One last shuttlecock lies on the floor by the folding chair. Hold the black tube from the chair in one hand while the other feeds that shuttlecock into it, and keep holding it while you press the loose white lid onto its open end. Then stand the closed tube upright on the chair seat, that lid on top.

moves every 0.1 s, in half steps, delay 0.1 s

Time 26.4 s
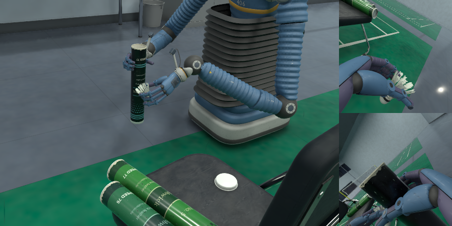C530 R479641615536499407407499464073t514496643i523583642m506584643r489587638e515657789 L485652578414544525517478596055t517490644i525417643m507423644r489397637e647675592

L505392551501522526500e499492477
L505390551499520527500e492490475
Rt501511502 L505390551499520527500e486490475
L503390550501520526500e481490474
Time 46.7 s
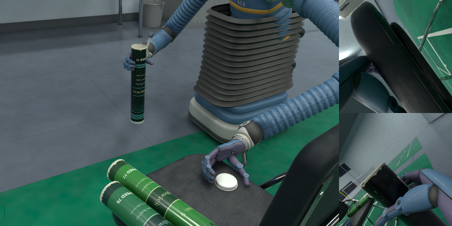C530 R480641615536499407407499464069t515499644i523583643m506583643r489586638e515657789 L552661444497514401600508498092t515512641i523406642m506405642r490404637e678584515

Li503511501
Lt500496501i501510500
Lt500496501i500510500
Lt500496500i499510499
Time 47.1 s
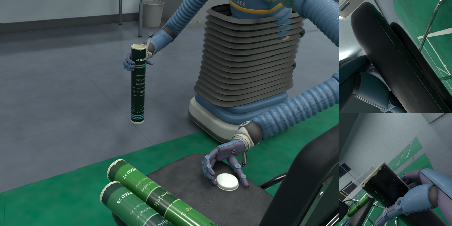C530 R480641615536499407407499464069t515499644i523583643m506583643r489586638e515657789 L552661444497514401600508498082t515509645i525419643m506405642r490404637e678584515

Lt501495500i500510499
Lt501494500i500510499
Lt501491500
hold
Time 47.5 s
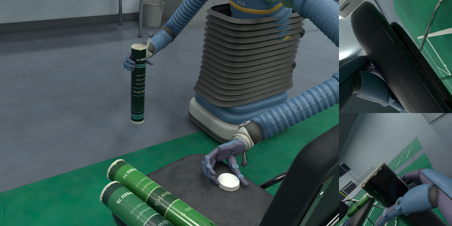C530 R480641615536499407407499464069t515499644i523583643m506583643r489586638e515657789 L552661444497514401600508498079t515509643i525425643m506405642r490404637e678584515

Lt502489501
Lt502486502
Lt502484503
hold
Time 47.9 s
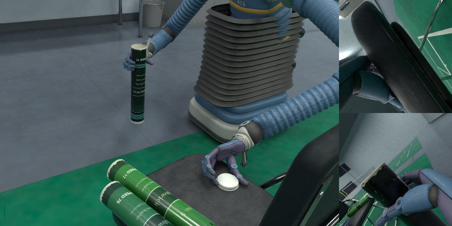C530 R480641615536499407407499464069t515499644i523583643m506583643r489586638e515657789 L552661444497514401600508498080t515508641i526422644m506405642r490404637e678584515

hold
hold
hold
L501494502
L501490502
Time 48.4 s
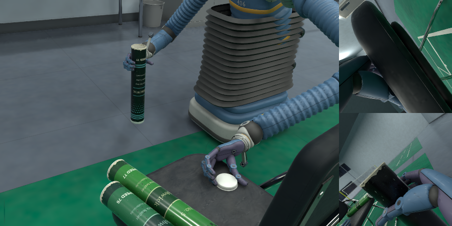C530 R480641615536499407407499464069t515499644i523583643m506583643r489586638e515657789 L552661444497514401600508498078t515505642i526419644m506405642r490404637e678584515

L500476500
L498458501e502482496
L501434502
L501420502
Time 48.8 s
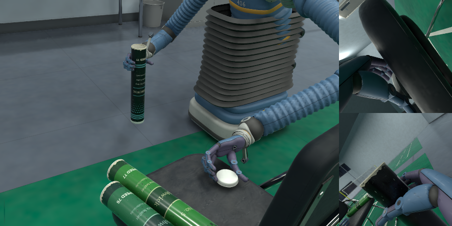C530 R480641615536499407407499464069t515499644i523583643m506583643r489586638e515657789 L552655444497514401600508498078t515505642i527419644m506405642r490404637e679582514

L501428502
L498446501
L500470500
hold
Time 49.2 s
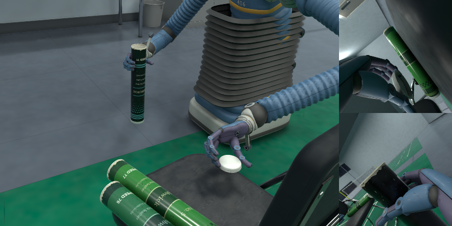C530 R480641615536499407407499464069t515499644i523583643m506583643r489586638e515657789 L552642444497514401600508498078t515505642i527419644m506405642r490404637e683575514

hold
L500496503
hold
hold
L495486515506498500500
